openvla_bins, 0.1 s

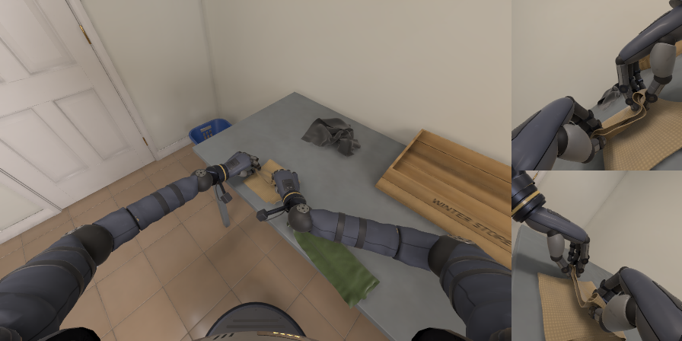R 74 45 728, -10 11 99, -13 -99 9, 0, tips 15 43 123, 21 57 126, 4 54 126, -13 49 121, -28 51 109. L 1 -3 767, 52 19 83, -60 77 21, 0, tips 16 -41 123, 21 -55 126, 4 -51 124, -13 -48 122, -27 -50 109. Base. Head 0 50. Camera 626, 0 -64 -77

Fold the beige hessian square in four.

124 132 128 129 128 129 0 128 128 128 128 128 128 128 128 128 128 128 128 128 128 128 125 132 128 129 129 128 0 128 128 128 128 128 128 128 128 128 128 128 128 128 128 128 128 128 128 128 128
